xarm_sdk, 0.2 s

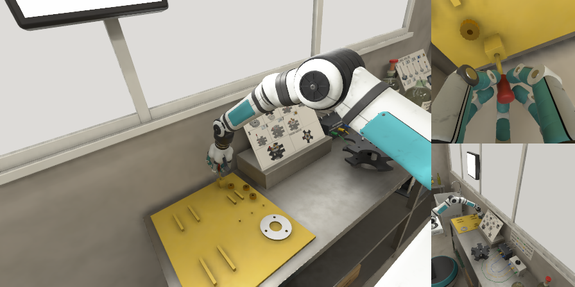R 809 78 940, 39 4 -92, 89 25 39, 23, tips 0 -19 147, 20 -6 147, 12 16 146, -12 16 147, -20 -7 146. Base. Camera 105 424 1489, 78 -39 -48, -52 -84 -16
arm.set_servo_cartesian([809.3, 78.5, 940.1, 157.3, 3.5, 104.5])
arm.set_gripper_position(124)
arm.move_thumb(0.0, -19.0, 146.7)
arm.move_index(19.6, -6.4, 146.6)
arm.move_middle(11.6, 16.4, 146.5)
arm.move_ring(-11.6, 15.8, 146.6)
arm.move_little(-20.0, -6.6, 146.3)
base.move(0.0, 0.0, 0.0)

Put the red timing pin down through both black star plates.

arm.set_servo_cartesian([809.2, 78.4, 940.2, 157.3, 3.5, 104.5])
arm.set_gripper_position(19)
arm.move_thumb(0.0, -13.9, 146.7)
arm.move_index(14.6, -4.4, 146.6)
arm.move_middle(8.6, 12.4, 146.5)
arm.move_ring(-8.6, 11.7, 146.6)
arm.move_little(-16.0, -5.1, 146.4)
base.move(0.0, -0.1, 0.0)
